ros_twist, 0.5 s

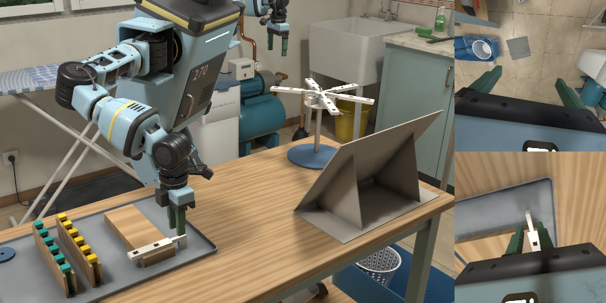R 339 -615 72, 1 0 -100, 87 -49 1, 28. L 162 539 239, 0 0 -100, -77 64 0, 110. Base. Camera 911 -1512 770, -39 82 -42, 90 43 0

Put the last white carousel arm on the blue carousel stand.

right_twist: {linear: {x: -0.004, y: -0.004, z: -0.037}, angular: {x: -0.02, y: 0.02, z: -0.02}}
right_gripper: {position: 0.028}
left_twist: {linear: {x: 0.000, y: 0.000, z: 0.000}, angular: {x: 0.00, y: 0.00, z: 0.00}}
left_gripper: {position: 0.110}
cmd_vel: {linear: {x: 0.000, y: 0.000}, angular: {z: 0.000}}
